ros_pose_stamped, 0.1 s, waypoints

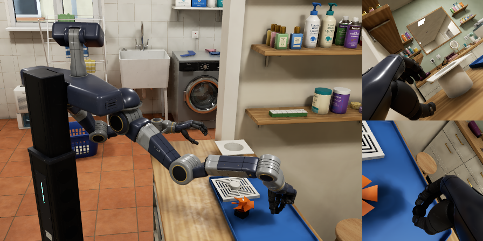R 286 -760 83, 0 0 -100, 100 -8 0, 17, tips 15 28 125, 23 59 125, 6 61 126, -10 40 61, -21 40 55. L 557 -211 94, 34 -74 -58, -24 52 -82, 54, tips 15 -13 124, 21 -81 125, 4 -81 125, -12 -82 122, -27 -84 109. Base. Camera -729 -1178 815, 71 60 -37, 65 -76 2
right_pose: {position: {x: 0.2864, y: -0.7597, z: 0.0826}, orientation: {x: 0.735, y: 0.678, z: -0.001, w: 0.001}}
right_gripper: {position: 0.0165}
right_thumb: {thumb_x: 0.0155, thumb_y: 0.0284, thumb_z: 0.1245}
right_index: {index_x: 0.0235, index_y: 0.0591, index_z: 0.1253}
right_middle: {middle_x: 0.0059, middle_y: 0.0608, middle_z: 0.1257}
right_ring: {ring_x: -0.0096, ring_y: 0.0404, ring_z: 0.0606}
right_little: {little_x: -0.0209, little_y: 0.0395, little_z: 0.0549}
left_pose: {position: {x: 0.5572, y: -0.2112, z: 0.0942}, orientation: {x: -0.188, y: 0.868, z: -0.450, w: 0.098}}
left_gripper: {position: 0.0538}
left_thumb: {thumb_x: 0.0152, thumb_y: -0.0125, thumb_z: 0.1241}
left_index: {index_x: 0.0210, index_y: -0.0812, index_z: 0.1253}
left_middle: {middle_x: 0.0040, middle_y: -0.0814, middle_z: 0.1252}
left_ring: {ring_x: -0.0124, ring_y: -0.0819, ring_z: 0.1216}
left_little: {little_x: -0.0271, little_y: -0.0840, little_z: 0.1090}
base: {forward: 0.0000, left: 0.0000, turn_left: 0.000}

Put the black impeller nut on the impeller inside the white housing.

right_pose: {position: {x: 0.2815, y: -0.7308, z: 0.0952}, orientation: {x: 0.620, y: 0.785, z: -0.001, w: 0.001}}
right_gripper: {position: 0.0025}
right_thumb: {thumb_x: 0.0165, thumb_y: 0.0477, thumb_z: 0.1186}
right_index: {index_x: 0.0218, index_y: 0.0507, index_z: 0.1223}
right_middle: {middle_x: 0.0055, middle_y: 0.0506, middle_z: 0.1213}
right_ring: {ring_x: -0.0096, ring_y: 0.0410, ring_z: 0.0579}
right_little: {little_x: -0.0208, little_y: 0.0396, little_z: 0.0536}
left_pose: {position: {x: 0.5574, y: -0.2109, z: 0.0942}, orientation: {x: -0.189, y: 0.864, z: -0.456, w: 0.096}}
left_gripper: {position: 0.0535}
left_thumb: {thumb_x: 0.0153, thumb_y: -0.0122, thumb_z: 0.1241}
left_index: {index_x: 0.0210, index_y: -0.0806, index_z: 0.1254}
left_middle: {middle_x: 0.0041, middle_y: -0.0820, middle_z: 0.1253}
left_ring: {ring_x: -0.0125, ring_y: -0.0832, ring_z: 0.1216}
left_little: {little_x: -0.0273, little_y: -0.0845, little_z: 0.1090}
base: {forward: 0.0001, left: 0.0004, turn_left: 0.001}
